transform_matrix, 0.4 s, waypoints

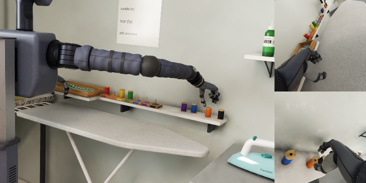R 581 -741 1049, 21 -19 -96, 71 -65 28, 44, tips 15 17 125, 23 76 125, 6 77 126, -10 40 66, -21 39 60. L 508 133 982, 5 -7 -100, -49 87 -9, 45, tips 15 -17 124, 21 -77 126, 4 -76 126, -13 -78 122, -28 -79 109. Base. Camera -1102 -988 1403, 92 36 -19, 37 -93 7
right matrix: 0.679 0.705 0.205 0.581 0.734 -0.651 -0.192 -0.741 -0.002 0.281 -0.960 1.049; gripper: 0.044; thumb: 0.015 0.017 0.125; index: 0.023 0.076 0.125; middle: 0.006 0.077 0.126; ring: -0.010 0.040 0.066; little: -0.021 0.039 0.060
left matrix: -0.872 -0.488 0.047 0.508 -0.490 0.869 -0.072 0.133 -0.006 -0.086 -0.996 0.982; gripper: 0.045; thumb: 0.015 -0.017 0.124; index: 0.021 -0.077 0.126; middle: 0.004 -0.076 0.126; ring: -0.013 -0.078 0.122; little: -0.028 -0.079 0.109
base: 0.000 0.000 0.000

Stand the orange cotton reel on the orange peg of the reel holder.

right matrix: 0.679 0.707 0.198 0.582 0.734 -0.653 -0.188 -0.740 -0.003 0.273 -0.962 1.008; index: 0.023 0.076 0.126; middle: 0.006 0.076 0.125; little: -0.021 0.039 0.059
left matrix: -0.872 -0.488 0.047 0.508 -0.490 0.869 -0.073 0.134 -0.006 -0.087 -0.996 0.982; index: 0.021 -0.076 0.125
